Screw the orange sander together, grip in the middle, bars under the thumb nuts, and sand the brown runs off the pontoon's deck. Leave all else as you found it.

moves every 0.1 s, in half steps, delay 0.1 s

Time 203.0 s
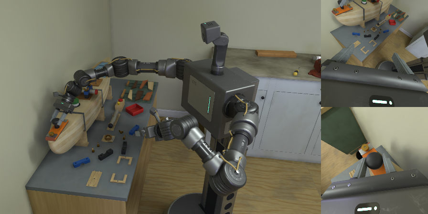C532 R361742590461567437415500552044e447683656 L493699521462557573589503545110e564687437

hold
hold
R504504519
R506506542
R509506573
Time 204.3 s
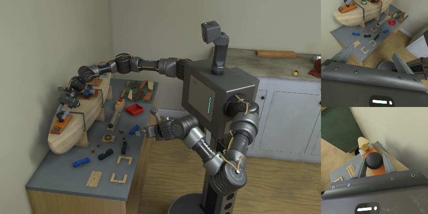C532 R363742603461567437415500552044e450682667 L494699521462557573589503545110e564687437

R495506442
R499506486
R506506528
R508506568
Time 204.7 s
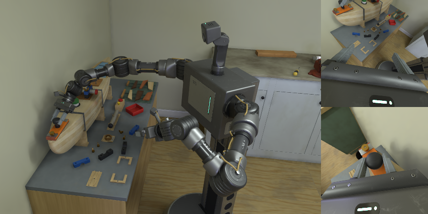C532 R362742591461567436415500552044e448683658 L493699521462557573589503545110e564687437

R511506589
R509506583
R507506557
R502506513
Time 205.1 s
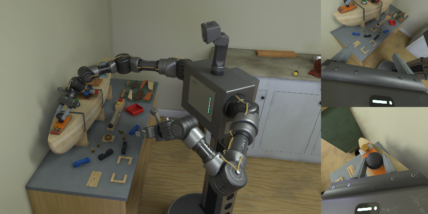C532 R363742606461567436415500552044e450682669 L494699521462557573589503545110e564687437

R497506472
R491506434
R490506413
R492506419
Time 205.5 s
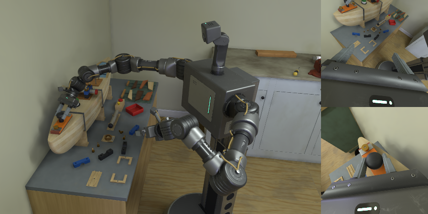C532 R363742603461567436415500552044e450683667 L494699521462557573589503545110e564687437

R495506442
R499506488
R503506528
R505506568
